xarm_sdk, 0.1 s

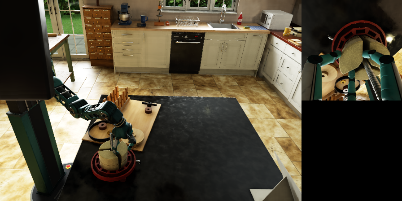R 647 -232 146, -9 -3 -100, -96 -28 10, 60, tips 0 -39 152, 33 19 152, -33 19 152. Base. Camera 977 -1010 952, -19 83 -53, 97 24 2
arm.set_servo_cartesian([646.8, -231.7, 145.6, 174.5, -0.1, -73.9])
arm.set_gripper_position(348)
arm.move_thumb(0.0, -39.0, 152.2)
arm.move_index(33.2, 19.2, 152.0)
arm.move_middle(-33.1, 19.1, 152.0)
base.move(0.0, 0.0, 0.0)

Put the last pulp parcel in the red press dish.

arm.set_servo_cartesian([646.8, -231.8, 145.4, 174.5, -0.2, -73.9])
arm.set_gripper_position(350)
arm.move_thumb(0.0, -40.3, 152.2)
arm.move_index(34.3, 19.2, 152.0)
arm.move_middle(-34.1, 19.1, 152.0)
